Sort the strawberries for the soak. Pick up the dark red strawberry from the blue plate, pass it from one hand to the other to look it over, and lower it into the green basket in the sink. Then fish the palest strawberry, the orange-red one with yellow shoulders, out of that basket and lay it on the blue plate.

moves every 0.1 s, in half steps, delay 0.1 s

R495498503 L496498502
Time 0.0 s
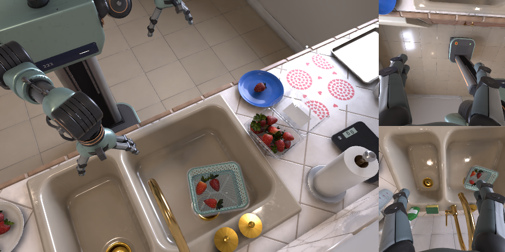C562 R449672314500600500588500547126t500425646i512574647m488574647e389634362 L486667435500600500412500453126t500575645i512426647m488426647e487629512

E490500
E466500
E437500
E418500
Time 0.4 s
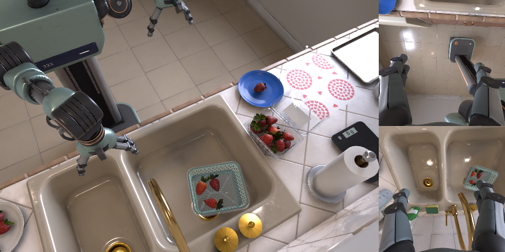C562 R449672314500600500588500547126t500425646i512574647m488574647e389634362 L486667435500600500412500453126t500575645i512426647m488426647e487629512

E421500
E445500
hold
hold
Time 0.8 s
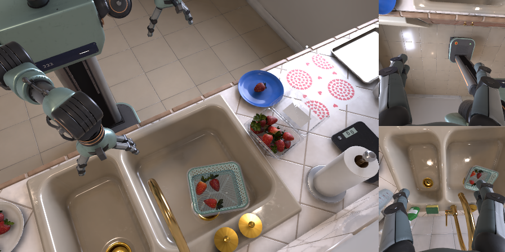C562 R449672314500600500588500547126t500425646i512574647m488574647e389634362 L486667435500600500412500453126t500575645i512426647m488426647e487629512

hold
hold
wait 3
L496498499499500502500
L492498494499498507500
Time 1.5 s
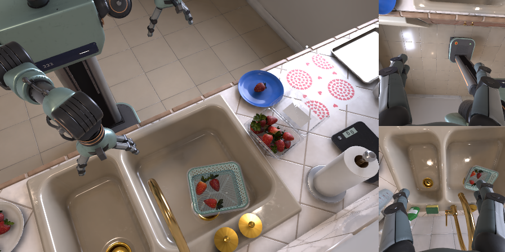C562 R449672314500600500588500547126t500425646i512574647m488574647e389634362 L486667435500600500412500453126t500575645i512426647m488426647e487629512

L487496484499494517500
L483494473496492527500
L480492464496488537500
R496500502 L481488457494482546500
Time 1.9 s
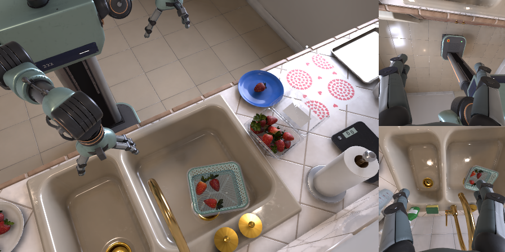C562 R449672314500600500588500547126t500425646i512574647m488574647e389634362 L483666431485599498415486449126t500575645i512426647m488426647e488627510

L482482445493478553500
L487476436491474557500
L497470426491468559500
L511466419491462562500
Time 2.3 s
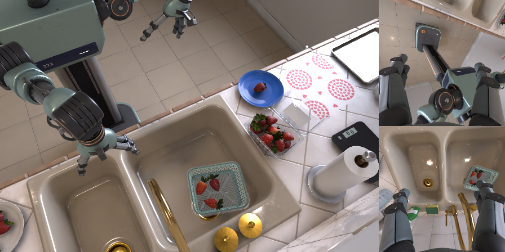C562 R449672314500600500588500547126t500425646i512574647m488574647e389634362 L480662418449585487438453438126t500575645i512426647m488426647e492626503

L529464416493460561500
L545464415491456559500
L562468416492454558500
L574476423494454552500
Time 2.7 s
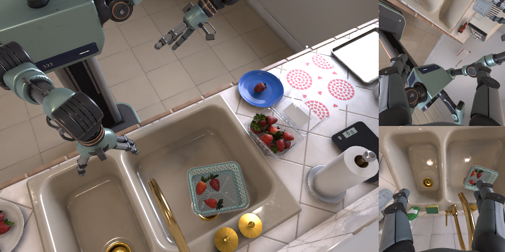C562 R449672313500600500588500547126t500425646i512574647m488574647e389634362 L487654399424554464485431429126t500575645i512426647m488426647e498627494

L581482431494456546500
L581486444494458539500
L577492454497462533500
L569496465497468526500
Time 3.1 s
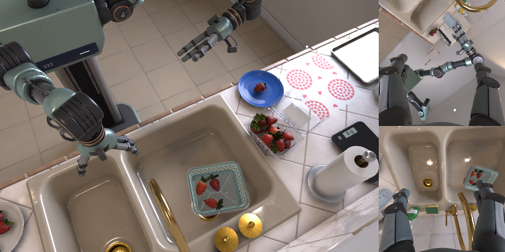C562 R449672313500600500588500547126t500425646i512574647m488574647e389634362 L506651384426527438530432434126t500575645i512426647m488426647e503630487

L553500476498476519500
L537500486499484514500
L518498494499492507500
L503496500499496502500
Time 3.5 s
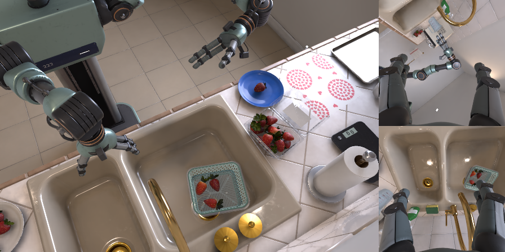C562 R449672314500600500588500547126t500425646i512574647m488574647e389634362 L517651379434517427549436440126t500575645i512426647m488426647e505632484

hold
hold
L493498502
hold
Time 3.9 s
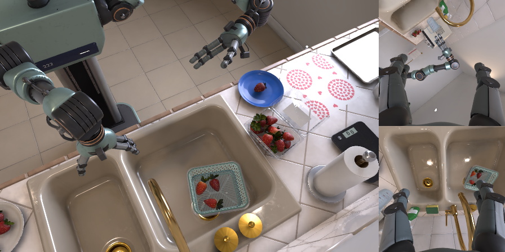C562 R449672314500600500588500547126t500425646i512574647m488574647e389634362 L517651379434517426550436441126t500575645i512426647m488426647e505632484

L497500500502498501500
L500504500502496507500
L502508497506492512500
L507514495508490519500
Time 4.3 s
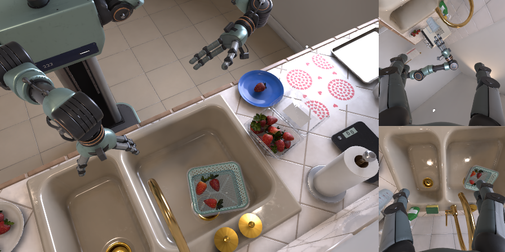C562 R449672313500600500588500547126t500425646i512574647m488574647e389634362 L518652379435515425553439441126t500575645i512426647m488426647e505633484

L510520490510486526500
L514526488513482531500
L516532487516478538500
L516536487518478545500
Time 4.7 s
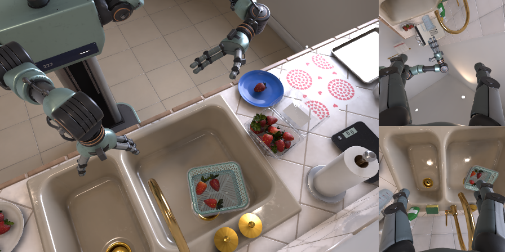C562 R449672314500600500588500547126t500425646i512574647m488574647e389634362 L521656376441510420570456444126t500575645i512426647m488426647e507638486

L518542487518476551500
L520548485519474556500
L518552484520474562500
L520556485522472569500
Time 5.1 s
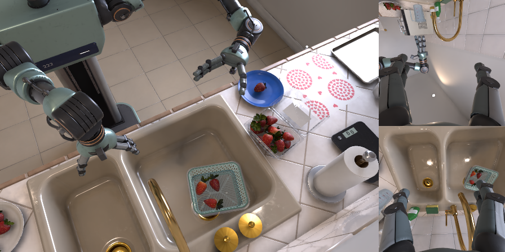C562 R449672314500600500588500547126t500425646i512574647m488574647e389634362 L526666372455500411589495455126t500575645i512426647m488426647e509648489

L517560485521472573500
L514564488520474577500
L512572489521474583500e497562513
L507572491519474585500e494568513
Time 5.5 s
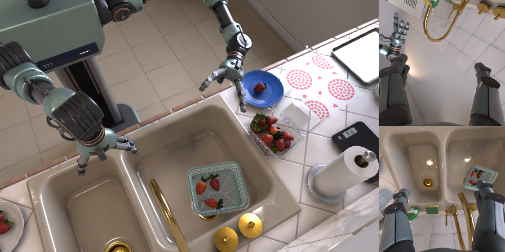C562 R449672314500600500588500547126t500425646i512574647m488574647e389634362 L531680368475495403583551476126t500575645i512426647m488426647e510662493

L503572492517474588500e492572514
L497578495516474592500e487574513
L492578497514476591500
L487576497512476591500
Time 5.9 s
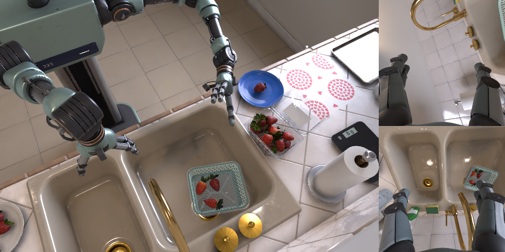C562 R449672314500600500588500547126t500425646i512574647m488574647e389634362 L533697366496498400537593496126t500575645i512426647m488426647e508677496

L480572499510476590500
L474570500508478586500
L470568502507478585500
L466562504505478581500
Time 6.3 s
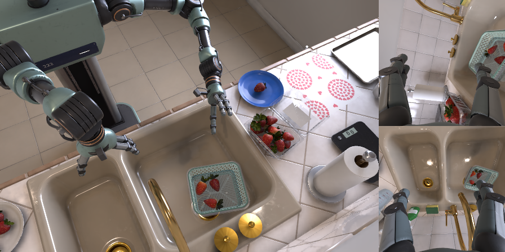C562 R449672314500600500588500547126t500425646i512574647m488574647e389634362 L530714365512507401472596503126t500575645i512426647m488426647e503693498

L463558504504480578500
L461554507505480573500
L461548507505480568500
L461540507504482559500
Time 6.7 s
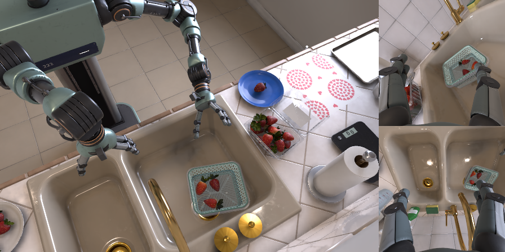C562 R449672314500600500588500547126t500425646i512574647m488574647e389634362 L523727365520519404425566498126t500575645i512426647m488426647e496706499

L461534507503484554500
L465530508503486548500
L469524506502486542500
L473518504501488534500
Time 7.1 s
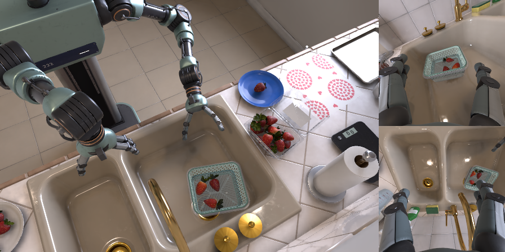C562 R449672314500600500588500547126t500425646i512574647m488574647e389634362 L516735366522529407406533489126t500575645i512426647m488426647e490714499

L476512504502492527500
L482508503502494520500
L489504504501496511500
L493500502
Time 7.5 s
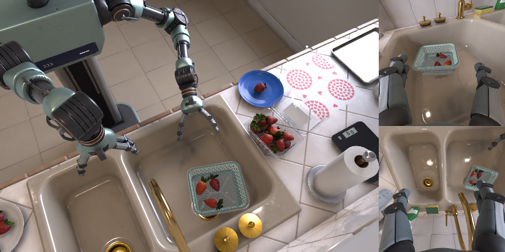C562 R449672314500600500588500547126t500425646i512574647m488574647e389634362 L512738367522534409403515483126t500575645i512426647m488426647e486718499

hold
hold
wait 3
L498494503
L495494503
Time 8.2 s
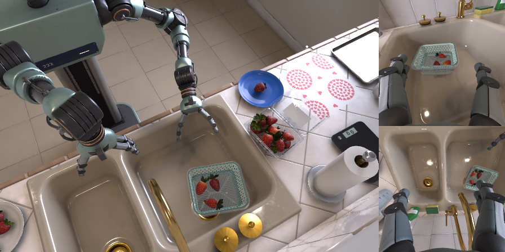C562 R449672314500600500588500547126t500425646i512574647m488574647e389634362 L511738367522535409403515482126t500575645i512426647m488426647e486718499

hold
L496496502
hold
L499496502t500496500i500504500m500504500
L501496506500496500500t500488500i500512500m500512500
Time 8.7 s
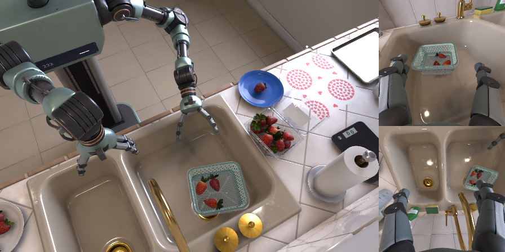C562 R449672314500600500588500547126t500425646i512574647m488574647e389634362 L511738367522535409403515482126t500575645i512426647m488426647e486718499

L505496509499492502500t500488500i500512500m500512500
L510494516500486503500t500490500i500511500m500511500
L515494522503480502500t500493500i500511500m500511500
L523490532505472504500t500494500i500511500m500511500
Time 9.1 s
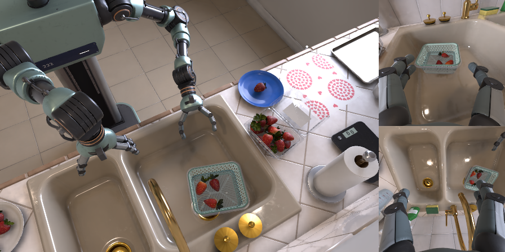C562 R449672314500600500588500547126t500425646i512574647m488574647e389634362 L513737369528535411404513475104t500562646i512440647m488440647e487716500

L530488539503464505500t500495500i500511500m500511500
L540484550502452507500t500494500i500511500m500511500
L549482557503444510500t500493500i500504500m500504500
L554482561504438511500t500492500i500504500m500504500
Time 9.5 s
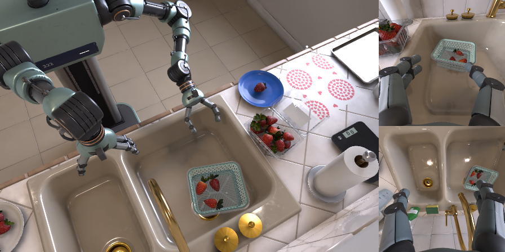C562 R449672314500600500588500547126t500425646i512574647m488574647e389634362 L522735378551539423415510449084t500555646i512453647m488453647e490711502

L555482562505438509500t500491500i500503500m500503500
L555482562505438509500t500499500
L557482561505438509500t500489499i500513499m500513499
L558482562505436509500t500498500i500501500m500501500
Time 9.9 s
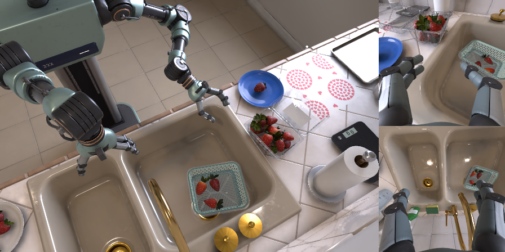C562 R449672314500600500588500547126t500425646i512574647m488574647e389634362 L534732391575546453444507417074t500547646i512457647m488457647e490714499

L557484561505438509500t500501500i500499500m500499500
L558484559505438509500t500502500i500495500m500495500
L558484559507438511500
L563492558507440511500
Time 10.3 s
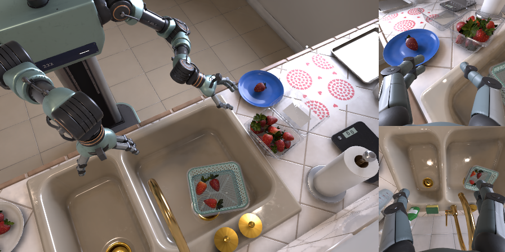C562 R449672314500600500588500547126t500425646i512574647m488574647e389634362 L547729405585552491485508401070t500545646i512458647m488458647e488723487

L572500560505444509500
L576514553502458507500
L572526542502474504500
L553526527502488501500
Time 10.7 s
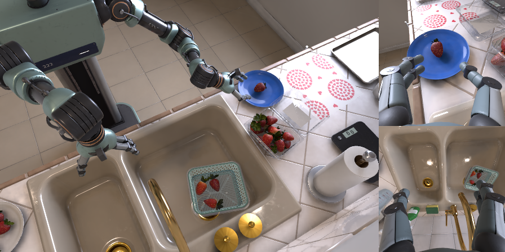C562 R449672313500600500588500547126t500425646i512574647m488574647e389634362 L563731417579557523520511403070t500545646i512457647m488457647e492722476

L533520516
L512508507
hold
L497496500
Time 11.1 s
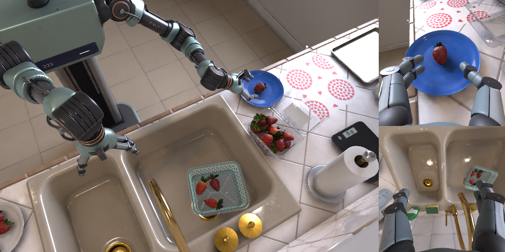C562 R449672314500600500588500547126t500425646i512574647m488574647e389634362 L570735420578558526523512403070t500545646i512457647m488457647e494720476

hold
L499498502t500496500i500504500m500504500
L503500505t500495500i500505500m500505500
L511502509i500505500m500505500
L522508515t500495500i500505500m500505500
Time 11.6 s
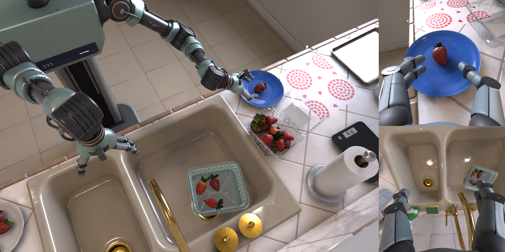C562 R449672314500600500588500547126t500425646i512574647m488574647e389634362 L570735420578557526523512403063t500541646i512461647m488461647e494720477

L530514517t500495500i500505500m500505500
L529516515t500495500i500505500m500505500
L524516512t500495500i500505500m500505500
L517512508t500495500i500505500m500505500
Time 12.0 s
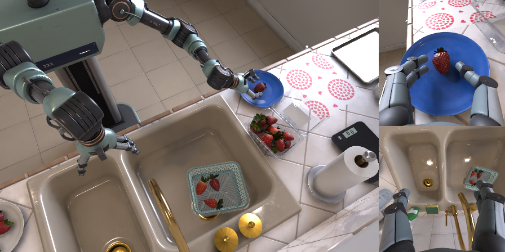C562 R449672314500600500588500547126t500425646i512574647m488574647e389634362 L577739423578558526523512403053t500536646i512466647m488466647e496718479

L509504505t500495500i500505500m500505500
L503500502t500494500i500505500m500505500
Lt500494500i500505500m500505500
Lt500494500i500505500m500505500
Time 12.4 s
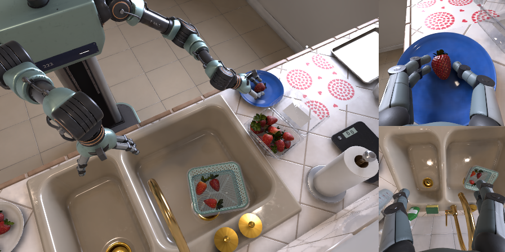C562 R449672314500600500588500547126t500425646i512574647m488574647e389634362 L579740424578558526523512403041t500529646i512471647m488471647e496717479

Lt500494500i500505500m500505500
Lt500494500i500505500m500505500
L496496502t500499500i500501500m500505500
L494490501m500505500
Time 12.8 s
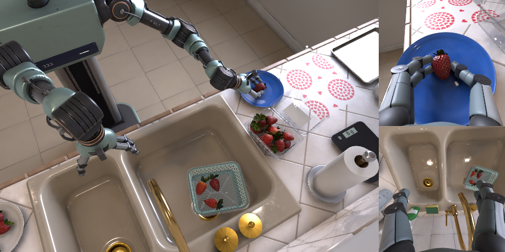C562 R449672314500600500588500547126t500425646i512574647m488574647e389634362 L579740424578558525523512403032t500525646i512474647m488477647e496717479

L493480499t500495498i500504499m500502499
L488462498t500493498
L486448499
L484442498t500495499
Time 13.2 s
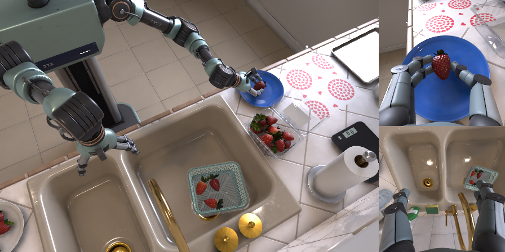C562 R449672314500600500588500547126t500425646i512574647m488574647e389634362 L578735424578557525523512403031t500524646i512475647m488477647e497716479

L484446498m500503499
L487460497
L491472498
L494484501
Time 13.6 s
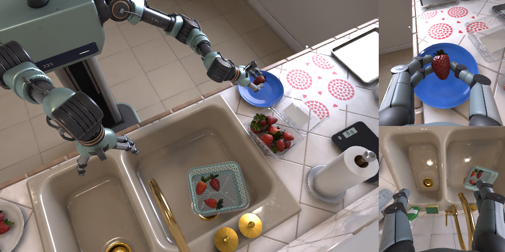C562 R449672314500600500588500547126t500425646i512574647m488574647e389634362 L575726423578558525523511403030t500523646i512475647m488477646e500712479

hold
hold
hold
R489504494502500497500t500508500i500492500m500492500 L489504491500506503500
R482510481506498492500t500512500i500488500m500488500 L477512477503512510500
